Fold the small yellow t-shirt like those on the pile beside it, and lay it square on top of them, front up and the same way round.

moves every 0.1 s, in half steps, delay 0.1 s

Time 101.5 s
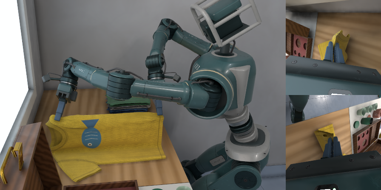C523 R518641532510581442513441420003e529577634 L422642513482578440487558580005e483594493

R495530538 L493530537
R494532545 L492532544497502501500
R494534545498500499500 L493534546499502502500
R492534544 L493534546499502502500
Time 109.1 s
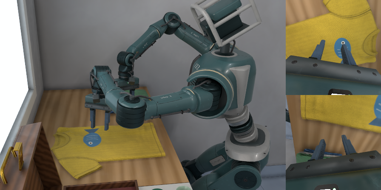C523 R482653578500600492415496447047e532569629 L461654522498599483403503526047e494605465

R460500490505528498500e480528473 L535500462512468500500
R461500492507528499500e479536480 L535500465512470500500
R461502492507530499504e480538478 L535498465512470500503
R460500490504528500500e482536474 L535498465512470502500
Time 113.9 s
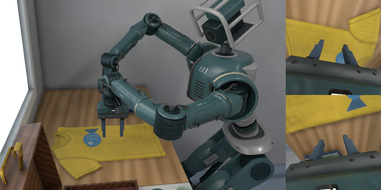C523 R466654575500600500401500484054e509570630 L474654508500600500401500484054e521605452

R506500544500510500500 L482500541500510500500 B500499526
R506500544501510498500 L483500543500512500500 B500499526
R506500542501510498500e514490528 L482500541500512500500 B500499526
R506500542500510500500 L482500541500510500500e479492530 B500499526
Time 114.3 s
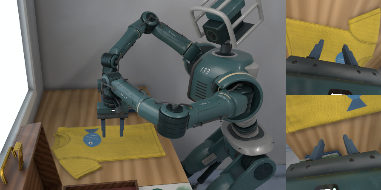C523 R466654575501600500401500483054e505568631 L474653509500600499401500485054e524605455

R506498544500512500500 L482500541500510500500 B499499526
R506500544500512500500 L481498542500510500500 B499498527
R506500542502510501500 L482500541500510500500 B500498527
R506500542502510501500 L482502541501510503500 B500499526
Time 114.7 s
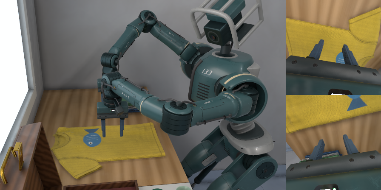C523 R466654575500600500401500484054e504567632 L474653508501600500401501484054e526604457

R506500544500510500500 L482502541501510503500 B500499526
R506500542500510500500e514490533 L485498540500510500500 B500499526
R506500544500510500500 L484498541500512500500 B500499526
R506500542501510498500 L482500541500512500500 B500499526
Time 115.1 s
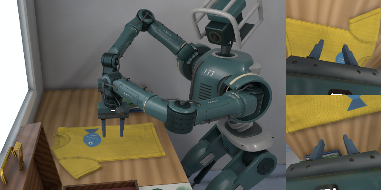C523 R466654576500600500401500483054e501566633 L474653508500600500401500484054e529604459

R507500541501510498500 L483502539500510500500 B500499525
R505500541500510500500 L483500539500510500500 B500499525
R505500541500510500500 L483500539500510500500 B500499524
R506498540500510500500 L484500537500510500500 B500499524
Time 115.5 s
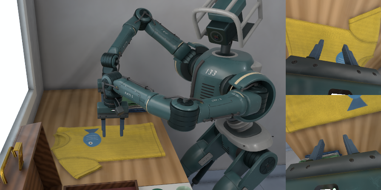C523 R466654576500600500401500483054e498565634 L474654508500600500401500484054e532604463

R506500540500510500500 L484500537500508500500 B500499524
R505500537500510500500e511508538 L483500536500508500500 B500499524
R505500537500510500500e509516542 L484500534500508500500 B500499523
R505500537500508500500e508518543 L485500535500510500500 B500499523
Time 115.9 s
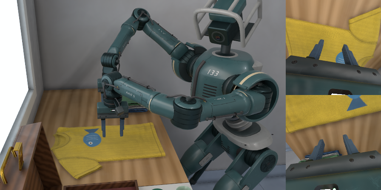C523 R466654575500600500401500484054e496566636 L474653508500600500401500484054e535604466

R506500535500508500500e509518542 L486500534500510500500 B500499522
R504500534502508501500e507520541 L486500534499508502500 B500499521
R506500535503508499500e508522539 L484500533499508502500 B500499520
R505500532500508500500e509520537 L485500531500508500500 B499499520
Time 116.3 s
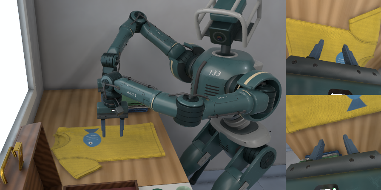C523 R466654575500600500401500483054e492570639 L474654508500600499401500484054e537604469

R503500531500508500500e511518538 L488500530500508500500 B499499520
R503500531500508500500e509522537 L488500530500508500500 B500499519
R504500530500508500500e509524537 L486500529500508500500 B500499518
R503500527500506500500e510522533 L487500527500506500500 B500500517
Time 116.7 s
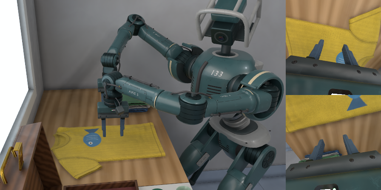C523 R466654575500600500401500484054e490574642 L474653508500600499401500484054e539604473

R503500527500506500500e510522533 L490500526500506500500 B500500517
R504500525501506498500e509522530 L489500524502506501500 B500499516
R503500524500506500500e508522527 L488500523500506500500 B500499515
R503500524500506500500e510520528 L490500522500506500500 B500499514
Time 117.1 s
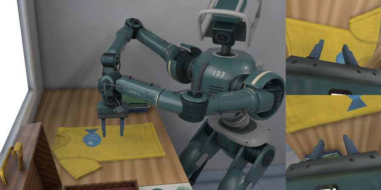C523 R466654575500600500401500483054e488579644 L474654508500600500401500484054e541604476

R504500523500506500500e509520525 L491500520500506500500 B500500514
R502500522e508520523 L492502519500504500500 B500500513
R503500520500504500500e507520520 L492500519500504500500 B500499512
R502500517500506500500e507518517 L493500517500504500500 B500499511
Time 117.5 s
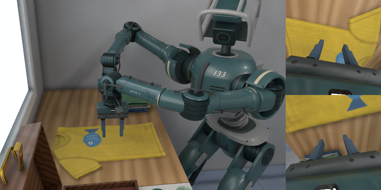C523 R466654575500600500401500483054e486583646 L474654508500600500401500484054e542604479

R502500517e507518517 L493500517500504500500 B500499510
R503500515502504501500e506516515 L494500515500504500500 B500500509
R502500513 L494500511499504502500 B500500508
R500500512500502500500 L494500511 B500500507
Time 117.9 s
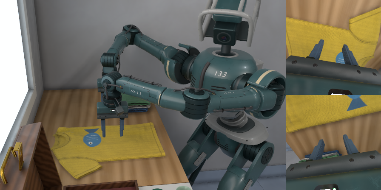C523 R466654575500600500401500484054e485587647 L474654508500600500401500484054e543603481

R501500510500502500500 L495500509500502500500 B500500506
R502500508500502500500 L495500509 B500500505
R501500507500502500500 L498500508500502500500 B500500505
R501500507 L499500506 B500500504
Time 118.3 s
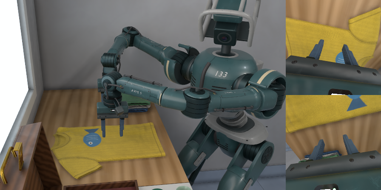C523 R466654575500600500401500483054e484589647 L474654508500600499401500484054e544603482

L498500504500502500500
L499500502 B500499501
R499500502500502500500 L499500502
hold
